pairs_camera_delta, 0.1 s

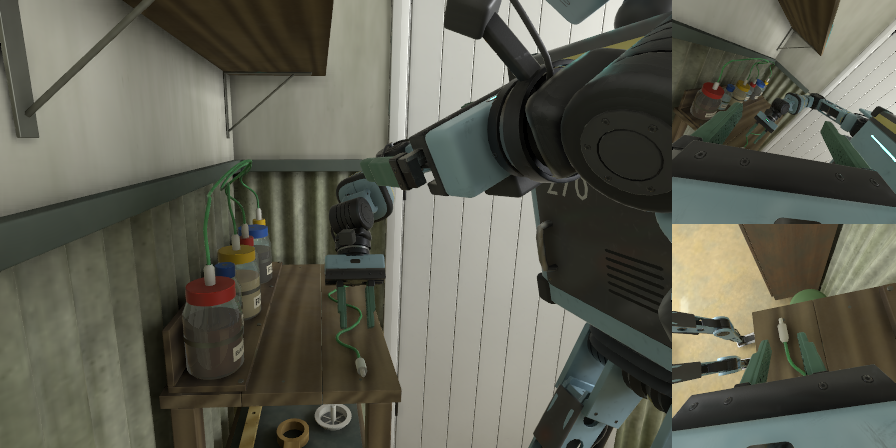R 38 176 709, 3 92 -40, -100 1 -7, 38. L 84 -78 366, -32 -13 94, 84 -49 22, 110. Base. Camera 399, 0 -98 -21

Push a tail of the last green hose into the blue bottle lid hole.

R: position x=+2 y=+7 z=-1 rotation rx=+0.1 ry=+0.0 rz=+0.0 | L: position x=+0 y=+0 z=+0 | base forward=+0 left=+0 turn_left=+0.0
